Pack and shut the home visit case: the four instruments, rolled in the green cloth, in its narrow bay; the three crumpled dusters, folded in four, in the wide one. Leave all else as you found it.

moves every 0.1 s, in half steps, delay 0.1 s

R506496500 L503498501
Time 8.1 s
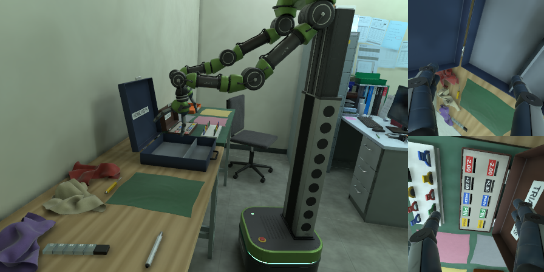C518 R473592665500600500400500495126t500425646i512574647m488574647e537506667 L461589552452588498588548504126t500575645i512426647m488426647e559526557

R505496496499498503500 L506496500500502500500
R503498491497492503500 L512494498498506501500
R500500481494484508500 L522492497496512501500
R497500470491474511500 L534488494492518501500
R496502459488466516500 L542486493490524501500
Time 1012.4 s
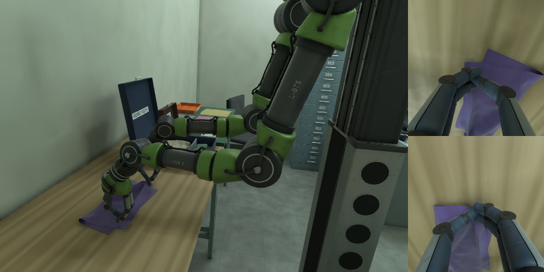C518 R449625485501600498599499484000t500494645i512503646m488503646e552558489 L440625421502600502401502511000t500498642i512502644m488502644e537559389

R503496501 Lt500496499i500502499m500502499
Lt500499500i500499500m500499500
Lt500502501i500498501m500498501
Lt500505501i500497501m500497501
Lt500506501i500496501m500496501
Lm500496501
Lt500504501i500497501m500497501
Lt500505501i500496501m500496501
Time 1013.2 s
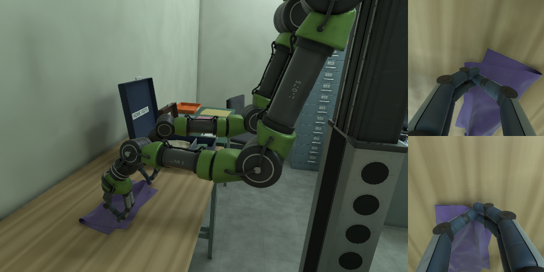C518 R449624485501600498599499484000t500494645i512503646m488503646e552558489 L440625421502600502401502511000t500501642i512498645m488499645e537559389

L503500501t500512502i500490502m500489502
L503500501499500503500t500521503i500481503m500481503
L503502503499500504500t500524503i500477503m500477503
L501504504t500517502i500484501
L502506506501500504500t500507501m500492500
L504508505501500504500
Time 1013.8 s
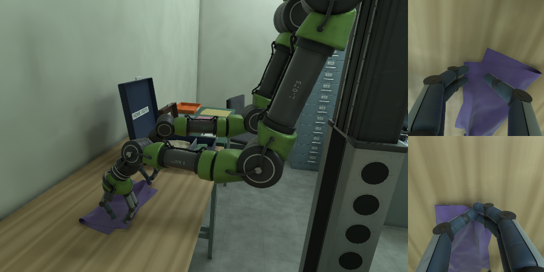C518 R449624485501600498599499484000t500494645i512503646m488503646e552558489 L440625422500600501401500511028t500524644i512478647m488478648e538559389

L503508503i500500499m500500499
L503508501t500499500m500501499
L502508499i500501500
L502508499t500499500m500501500
L502508499i500501500
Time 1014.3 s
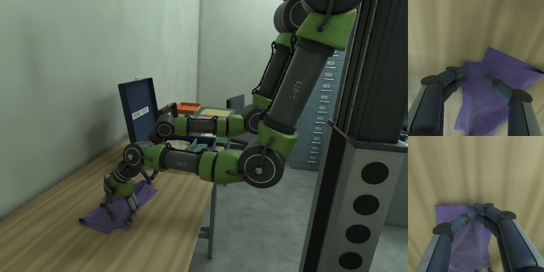C518 R449624485501600498599499484000t500494645i512503646m488503646e552558489 L440627422499600502401499511029t500524645i512478647m488478647e538559389

L502508499t500499500
L502508499i500501500m500501500
L502506499i500501500
L502504499
hold
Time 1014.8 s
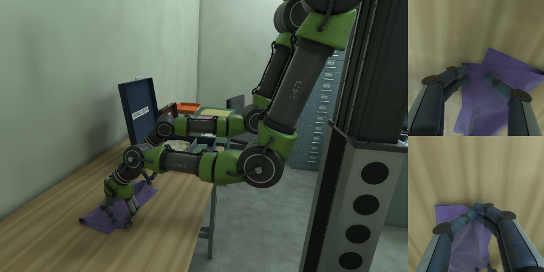C518 R449624485501600498599499484000t500494645i512503646m488503646e552558489 L440629422499600502401499511027t500523645i512479647m488479647e538559389

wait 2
L503500501
L503502501
L503506501
L502506499
L502508499
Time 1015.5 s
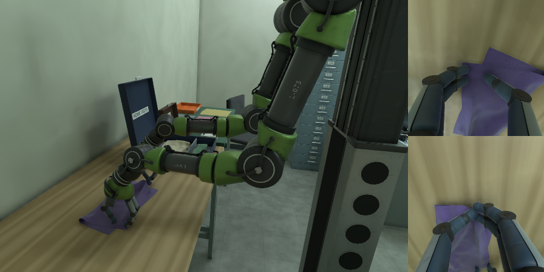C518 R449624485501600498599499484000t500494645i512503646m488503646e552558489 L440630422499600502401499511027t500523645i512479647m488479647e538559389

L502508499t500499501
Lt500499500i500501500m500502500
L502506499t500496499i500504499m500504499
L502506499t500494498i500506499m500506499
Lt500495499i500505499
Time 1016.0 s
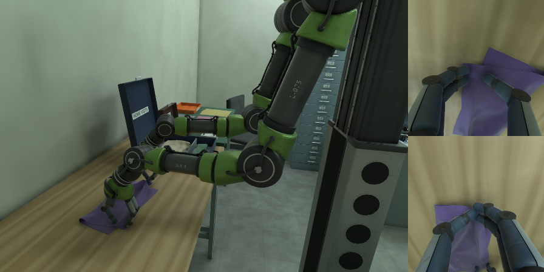C518 R450624485501600498599499484000t500494645i512503646m488503646e552558489 L440630422499600502401499511023t500521645i512481646m488481646e538559389

Lt500498500i500502500m500502500
hold
Lt500501501
Li500499501
Lt500502501m500499501
Lt500501501i500500501m500500501
Lt500492497i500507498m500507498
Lt500481492i500515495m500515494
Lt500473485i500522490m500522490
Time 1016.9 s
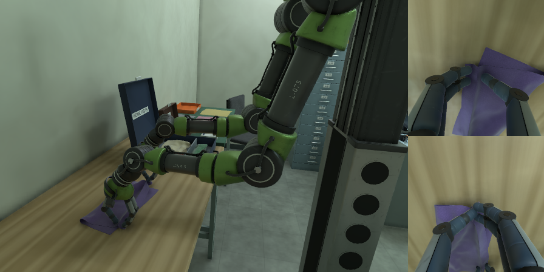C518 R449624486501600498599499484000t500494645i512503646m488503646e552558489 L440630423499600502401499511011t500515643i512487645m488486645e538559389

Lt500478488i500518492m500519492
L502500499i500516493m500516493
L502502499t500483491
L502504499
L502508499m500515493
